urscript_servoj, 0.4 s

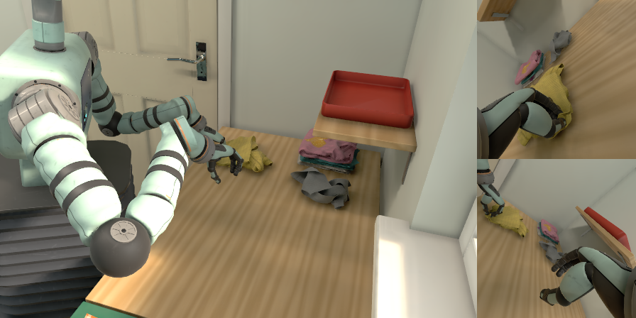R joints 38 66 -36 140 59 -80 73, 427 -161 173, 19 9 -98, 88 42 21, 34, tips 13 16 105, 18 62 105, 3 62 105. L joints 13 20 -16 119 38 -93 47, 452 179 22, 4 -1 -100, -99 16 -4, 0, tips 14 -36 102, 18 -48 105, 4 -48 104. Torso joints 228. Base. Camera 280 -977 723, 18 84 -52, 98 -20 2
servoj([0.6564, 1.1446, -0.6231, 2.4510, 1.0274, -1.3948, 1.2765]) # right
rq_move(147) # right
set_thumb([0.013, 0.016, 0.105]) # right
set_index([0.018, 0.062, 0.105]) # right
set_middle([0.003, 0.062, 0.105]) # right
servoj([0.2218, 0.3577, -0.2874, 2.0756, 0.6568, -1.6283, 0.8211]) # left
rq_move(255) # left
set_thumb([0.014, -0.036, 0.102]) # left
set_index([0.018, -0.048, 0.105]) # left
set_middle([0.004, -0.048, 0.104]) # left
set_torso([0.228])
set_base([0.000, 0.000, 0.0000])

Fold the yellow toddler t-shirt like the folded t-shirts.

servoj([0.6562, 1.1450, -0.6230, 2.4521, 1.0272, -1.3953, 1.2774]) # right
rq_move(145) # right
set_thumb([0.013, 0.015, 0.104]) # right
servoj([0.3153, 0.3194, -0.2517, 2.1559, 0.7769, -1.8332, 0.8703]) # left
set_thumb([0.015, -0.052, 0.095]) # left
set_index([0.017, -0.034, 0.099]) # left
set_middle([0.004, -0.042, 0.102]) # left
set_base([0.000, 0.000, 0.0001])
